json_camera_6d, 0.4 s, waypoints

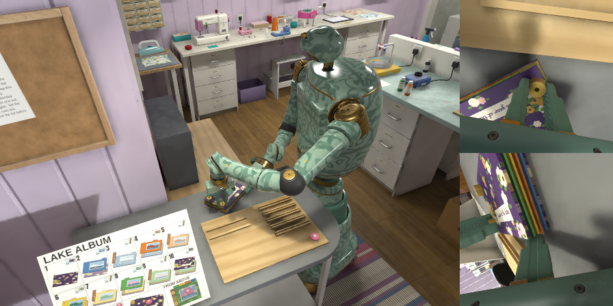R 80 167 1322, -59 80 -11, 45 44 78, 0. L -31 207 1239, 7 80 59, -97 20 -16, 19. Base. Camera 936, -7 -81 -59
{"right": {"position": [0.080, 0.167, 1.322], "rotation": [-0.673, -0.403, 0.621, 0.452, 0.441, 0.776], "gripper": 0.000}, "left": {"position": [-0.031, 0.207, 1.239], "rotation": [0.245, 0.558, -0.793, -0.967, 0.202, -0.157], "gripper": 0.019}, "base": [0.000, 0.000, 0.000]}

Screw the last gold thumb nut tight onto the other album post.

{"right": {"position": [0.080, 0.167, 1.322], "rotation": [-0.672, -0.403, 0.621, 0.452, 0.441, 0.775], "gripper": 0.000}, "left": {"position": [-0.032, 0.208, 1.239], "rotation": [-0.372, 0.571, -0.732, -0.925, -0.164, 0.342], "gripper": 0.000}, "base": [0.000, 0.000, 0.000]}
